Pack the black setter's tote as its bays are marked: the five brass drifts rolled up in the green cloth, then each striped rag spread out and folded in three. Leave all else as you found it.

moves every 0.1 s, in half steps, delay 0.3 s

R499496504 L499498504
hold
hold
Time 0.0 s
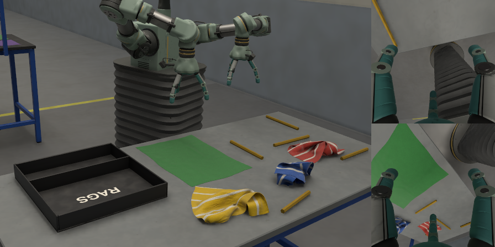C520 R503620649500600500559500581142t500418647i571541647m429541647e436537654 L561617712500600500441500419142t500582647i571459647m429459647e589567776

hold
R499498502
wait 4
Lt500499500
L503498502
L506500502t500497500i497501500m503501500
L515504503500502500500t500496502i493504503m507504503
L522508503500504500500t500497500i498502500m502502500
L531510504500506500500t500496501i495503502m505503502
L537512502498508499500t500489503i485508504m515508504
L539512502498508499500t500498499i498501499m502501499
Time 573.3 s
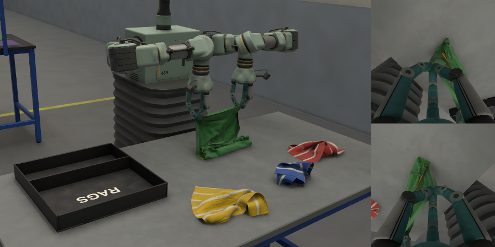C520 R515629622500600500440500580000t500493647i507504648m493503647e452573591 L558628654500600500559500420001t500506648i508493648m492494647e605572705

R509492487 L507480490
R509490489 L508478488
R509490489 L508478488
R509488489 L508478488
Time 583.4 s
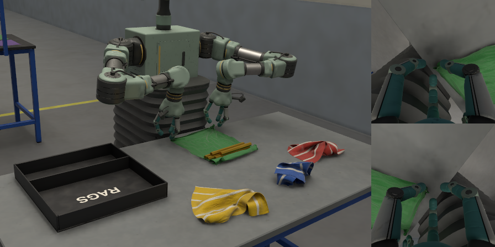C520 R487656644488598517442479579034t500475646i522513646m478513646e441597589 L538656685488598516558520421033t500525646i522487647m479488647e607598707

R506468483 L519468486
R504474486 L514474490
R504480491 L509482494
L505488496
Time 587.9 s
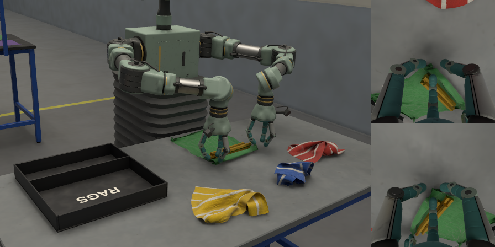C520 R530658593500600501441500581031t500477646i520512646m480511646e460589592 L576658632500600500559500419033t500525646i521488647m479487647e602589697

Li501500500
R499502504
hold
hold
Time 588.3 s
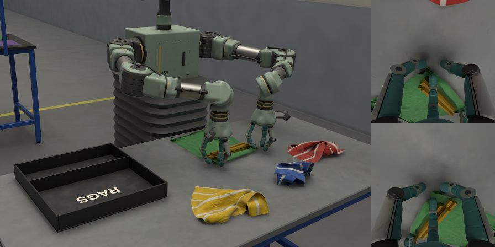C520 R532661594500600500441500581033t500475647i521512647m479512647e461592592 L576661632500600499559500419032t500524646i520488646m479488646e602592697

hold
hold
R499500502 L499502502
R499502502 L499504502
R499506502 L499506502
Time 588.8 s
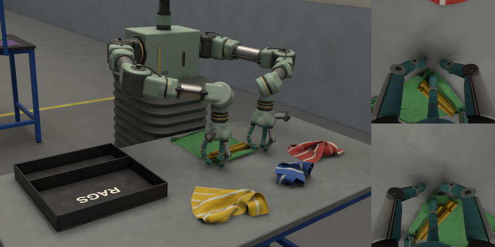C520 R532662595500600500441500581033t500475647i521512647m479512647e461592592 L576662631500600499559500419032t500524646i521488647m479488646e602592697

R499506502 L499506502
R499508502 L498508503
R497508501t500504500i496498500m504498500 L498508503t500496500i496502500m503502500
Rt500505500i496497500m504498500 Lm504502500
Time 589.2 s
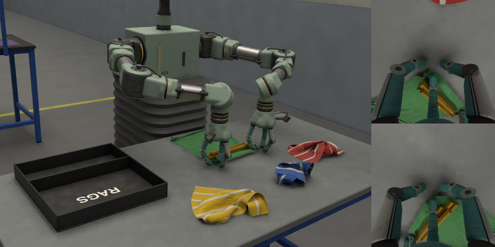C520 R532663595501600500441500581033t500475647i521512647m479512647e461593592 L576663631500600499559500419032t500524646i521488647m479488646e602592697

R497506501t500505500i496497500 Lt500496500i496502500
R498504499t500505500i495497500m503498501 L500504500t500496500i496502500m503501501
Rt500505500i495497500 Lt500496500i496502500m503501501
Rt500505500i495497500m502499501 Lt500496500i496502500
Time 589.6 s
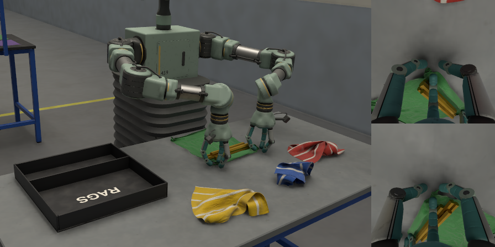C520 R532663595501600500441500581026t500479647i518511647m482510646e462593592 L576663632500600499559499419025t500520646i519490646m482490646e602593697

Rt500505500i495497500m503499501 L501506503t500496500i496502500m503502501
Rt500505500i495497500m503499501 Lt500496500i496502500m503502500
Rt500505500i495497500m503498501 Lt500496500i496502500
Rt500505500i495497500m499501501 L501504503t500496500i496502500m498499500
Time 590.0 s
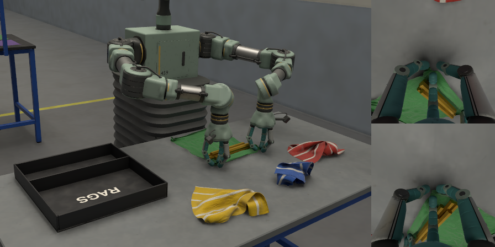C520 R532663595501600500441500581014t500486647i513507647m486508646e462593592 L576663631499600499559500419016t500515646i514492646m486492646e602593696

Rt500505500i494497499 Lt500496500i496502500
Rt500505500i494497499 Lt500496500i496502500
Rt500506500i494497499 L501506503t500496500i496502500
Rt500506499i494496499m499501500 Lt500496500i496502500m499499501
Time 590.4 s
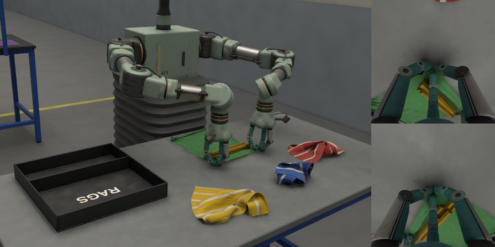C520 R532663595501600500441500581007t500491647i508505648m487507646e462593592 L576663631499600499559500419010t500511646i510494646m486493646e602593696

Rt500507499i498498499 Lt500496500i496502500
Rt500511494i486491491m513493494 Lt500495500i496503500m499499501
Rt500520487i475485480m524487486 L498506503t500495500i495503500
R498504503t500527480i467479470m530483477 L498506503t500494499i495504499
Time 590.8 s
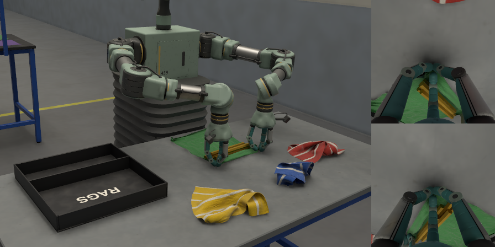C520 R532663594501600500441501581003t500494648i505504648m485508646e462593592 L576663631500600499559499419006t500507647i507496647m484492646e602593696

R498504503t500526481i468479470m524486480 L498506503i494505499
Rm524487481 L498506503t500488493i486509491m512507494
Lt500478486i475515480m523513486
R498506503 Lt500471479i467520469m530517478
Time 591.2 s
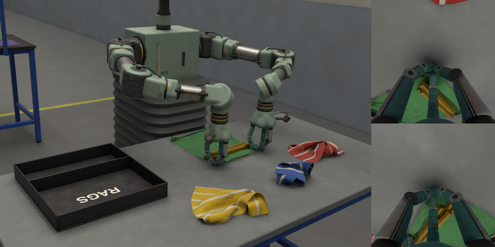C520 R532663594501600500441501581000t500496647i504505648m493504643e462593592 L576663631500600499559499419005t500505649i506495648m484491647e602593696

L496504502m524513481
R498504503 Lt500473481i470522471m521512483
hold
L498504503
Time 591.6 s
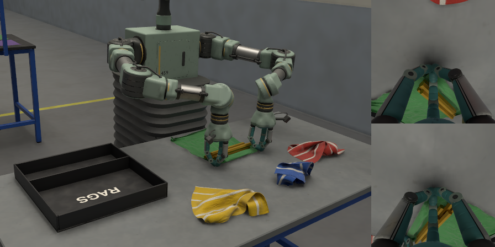C520 R532663594501600500441501581000t500496647i504505647m493504643e462593592 L576663631500600499559499419000t500503647i503494647m493497642e602593696

R498506503
L498506503
hold
R498504503
hold
R498506503
L498504503
hold
hold
L498506503
R498504503
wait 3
L498502503
R498502503 L498500503
R498496506 L498496503
R498490506 L495490504
R498484506 L495484504
R497476505 L495478504
R497474505 L497474505
R497474505 L497474505503500499500
